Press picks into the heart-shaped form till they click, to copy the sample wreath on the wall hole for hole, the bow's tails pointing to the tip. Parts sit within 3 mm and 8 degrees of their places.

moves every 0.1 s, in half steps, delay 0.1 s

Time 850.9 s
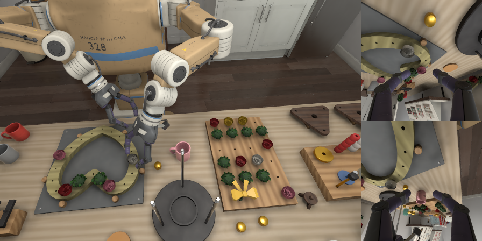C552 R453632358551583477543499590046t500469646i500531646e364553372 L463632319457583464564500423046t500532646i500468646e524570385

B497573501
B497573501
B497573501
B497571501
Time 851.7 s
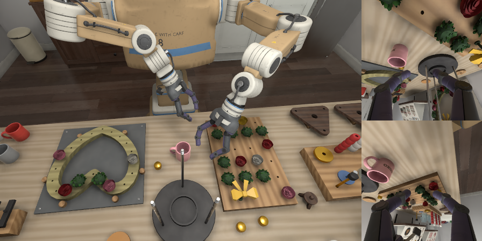C552 R511632365551583477542500591046t500469646i500531646e421553379 L520632326457583464564500423046t500532646i500468646e582570393

B498542500
B499533500
B499524501
B499514500
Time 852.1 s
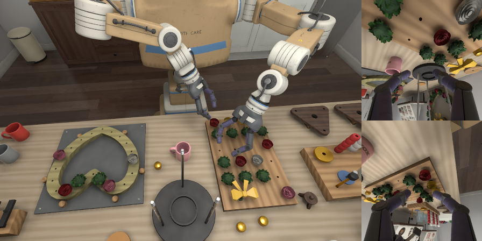C552 R527632367551583477542500591046t500469646i500531646e439553381 L536632328457583464564500423046t500532646i500468646e599570395

hold
hold
hold
hold
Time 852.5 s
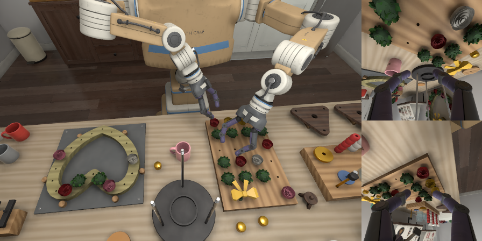C552 R528632368551583477542499591046t500469646i500531646e442553382 L538632328458583464564500423046t500532646i500468646e602570395

hold
hold
hold
R504516503 L524502494
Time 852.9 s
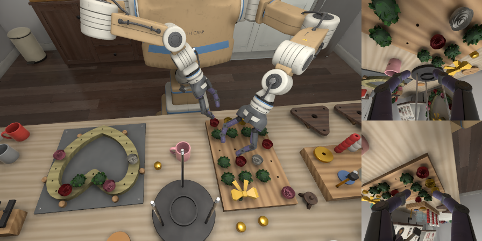C552 R529632368551583477542500591046t500469646i500531646e442553382 L538632328458583464564500423046t500532646i500468646e603570396

R510536501 L550510486
R510550501 L561530482
R504554503 L551548485
R499552503 L530560492
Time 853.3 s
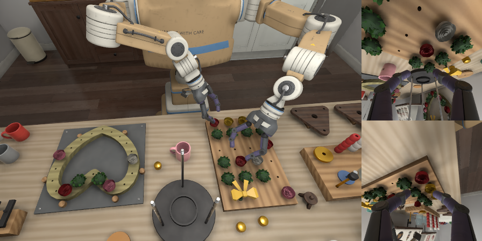C552 R530640368551583477542499591046t500469646i500531646e445558380 L548637325457583464564500423046t500532646i500468646e606572397

R498544501 L509562500
R497536502497498499500 L499554503
R497526504 L497540504498498501500
R497514504 L499520503
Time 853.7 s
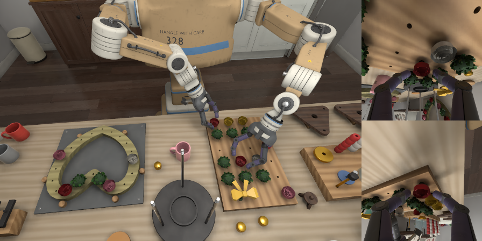C552 R530650368551583477541500591046t500469646i500531646e446565379 L550649324457583464564500423046t500532646i500468646e607579397

hold
hold
L497498504
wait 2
R498496501
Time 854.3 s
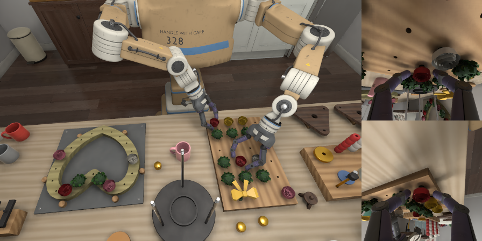C552 R530651368551583477541500591046t500469646i500531646e446567379 L550651324457583464565500424046t500532646i500468646e607581397

R500496500
hold
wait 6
Rt500505500i500496500 Lt500496500i500504500
hold
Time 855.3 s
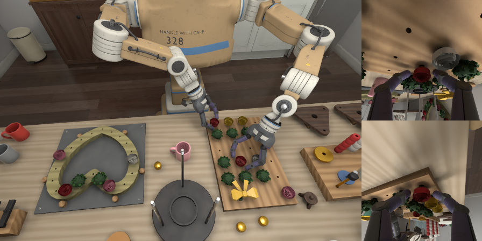C552 R531651367551583477541500591046t500469646i500531646e446567379 L550651324457583464565500424046t500531646i500468646e607581397

Rt500505500i500496500 Lt500495500i500504500
Rt500505500i500496500 Lt500496500i500504500
Rt500505500i500496500 Lt500496500i500504500
Rt500500501i500500501 Lt500496500i500504500
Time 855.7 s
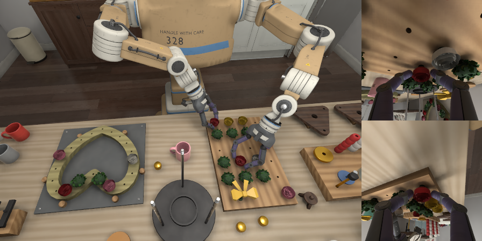C552 R531651367551583477541500591035t500475646i500527646e446567379 L550651324457583464565500424035t500525646i500473646e607581397

Rt500511496i500484495 Lt500495499i500507499
Rt500523490i500467486 Lt500484494i500524491
Rt500532484i500456476 Lt500473488i500539481
Rt500530485 Lt500470485i500543476
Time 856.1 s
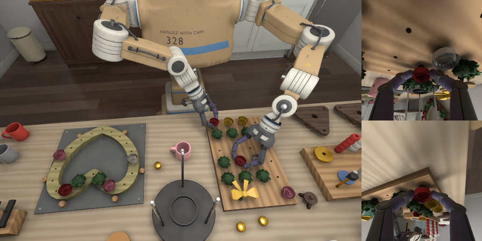C552 R531651367551583476541500591031t500478645i500525646e446567379 L550651324457583464565500424031t500523645i500476646e607581397

R497484504t500530486i500456477 L497482504t500469485i500543477
R497462504 L497458504
R496436505500506500500 L494432506500502500500
R493418504500516500500 L489412509500506500500
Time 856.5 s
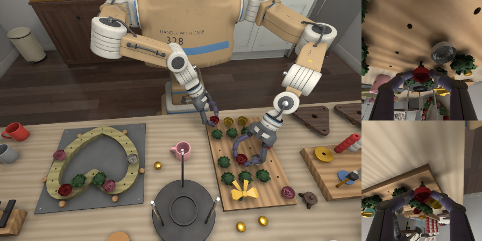C552 R530645368551583476543500590030t500478645i500525646e445563379 L550644324457583464565500424030t500522645i500476645e608577397

R473422497500524500500e490440515 L471418521502508499500
R442444487500530500500e467452511 L444446543502510499500
R415468479500532500500e447466507 L420472558500510500500
R406486475500532500500e442484503 L412488563500510500500
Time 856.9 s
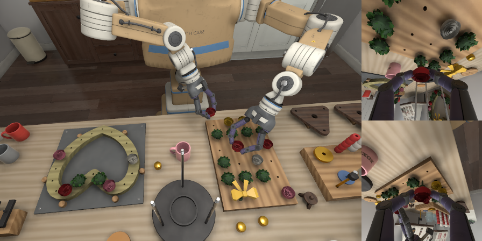C552 R523633366546582467557500582030t500478645i500525646e442554382 L542633330455583466560500420030t500522645i500476645e607571397

R401494475501532502500 L411496566500510500500
R401498475501534502500 L411498566502510499500
R404498476500532500500 L413498565500510500500
R404498476500532500500 L413498565501510502500
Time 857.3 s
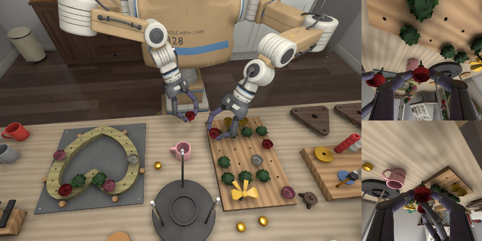C552 R502632360538583458575500566030t500478645i500525646e430551382 L524632343454583469555500416030t500522645i500476645e602571395

R405498477501532502500e446492514 L415498566501510502500e453496485
R405498477501532502500e447492516 L415496566500510500500
R406498475500534500500e447498516 L415496566500512500500
R404498476500534500500 L412498568501512502500
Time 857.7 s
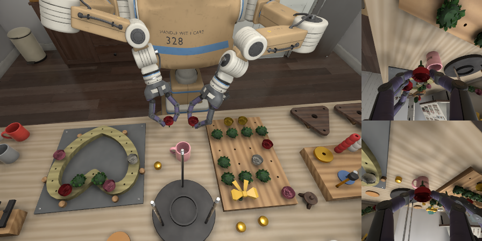C552 R480632353526583450589499545030t500478645i500525646e414549386 L504632358451583473548500412030t500522645i500476645e590570391

R409498477499532503500 L416498563501510502500
R417496478499528503500 L423498559500510500500
R438496484500522500500 L445496545
R468498492500512500500 L472496525
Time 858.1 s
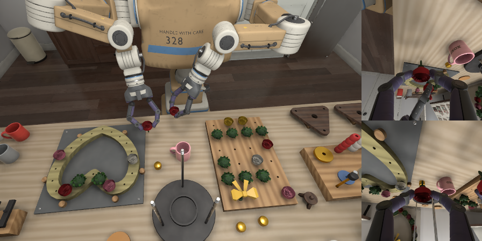C552 R464632349516583446596500528030t500478645i500525646e406550389 L489632368450583476542500409030t500522645i500476645e580570390

hold
hold
R504496503
hold
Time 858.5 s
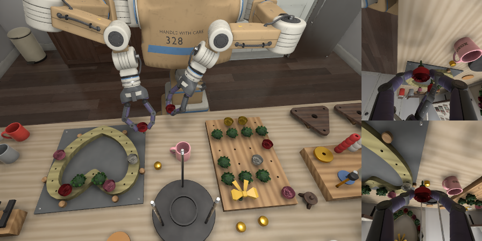C552 R462632348515583446597500525030t500478645i500525646e404550390 L488632370449583476542500409030t500522645i500476645e576570390

hold
R505496504 L504498503
hold
hold
